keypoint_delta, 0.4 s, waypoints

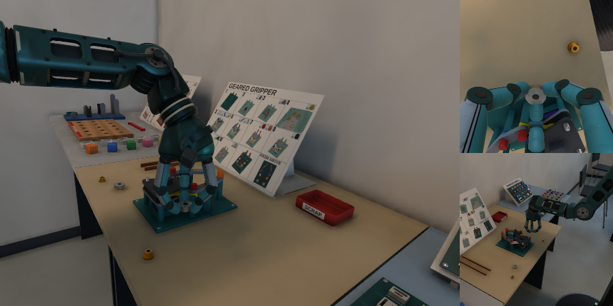R -66 245 440, 0 100 0, -95 0 32, 20, tips 0 -19 152, 16 9 152, -16 9 152. Base. Camera 318, 2 31 95, 100 -7 0

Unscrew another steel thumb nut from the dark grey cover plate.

R514529488485500500517500498t500514493i483493491m519493490 B500500500
